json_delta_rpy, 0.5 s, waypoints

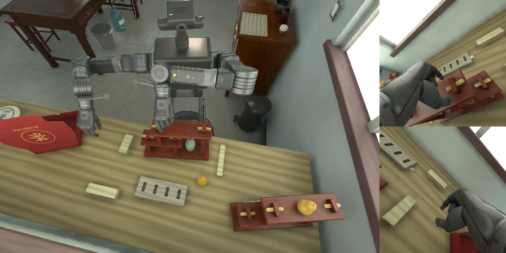R 380 -423 166, 0 0 -100, 100 -7 0, 13, tips 15 27 124, 15 66 125, 6 44 74, -10 40 66, -21 39 60. L 407 -92 270, 1 2 -100, -100 5 -1, 31, tips 15 -15 125, 15 -78 125, 7 -43 74, -10 -40 65, -21 -39 59. Base. Camera 827 25 947, -51 0 -86, 2 100 -1

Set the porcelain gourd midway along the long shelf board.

{"right": {"position": {"x": 0.1, "y": 0.5, "z": 0.2}, "thumb": {"thumb_x": -0.1, "thumb_y": 0.1, "thumb_z": 0.0}, "index": {"index_x": 0.2, "index_y": 0.5, "index_z": 0.4}, "middle": {"middle_x": -0.1, "middle_y": 0.3, "middle_z": -0.6}, "ring": {"ring_x": -0.1, "ring_y": 0.0, "ring_z": 0.1}, "little": {"little_x": 0.3, "little_y": 0.0, "little_z": 0.1}}, "left": {"position": {"x": 89.4, "y": 57.3, "z": 6.9}, "rotation": {"roll": -4.9, "pitch": 1.0, "yaw": -6.7}, "thumb": {"thumb_x": 0.1, "thumb_y": -0.1, "thumb_z": 0.0}, "index": {"index_x": -0.2, "index_y": 0.3, "index_z": 0.0}, "middle": {"middle_x": 0.0, "middle_y": -0.2, "middle_z": -0.2}, "ring": {"ring_x": 0.0, "ring_y": -0.1, "ring_z": 0.4}, "little": {"little_x": -0.3, "little_y": 0.1, "little_z": -0.7}}, "base": {"forward": 0.3, "left": 0.0, "turn_left": 0.0}}
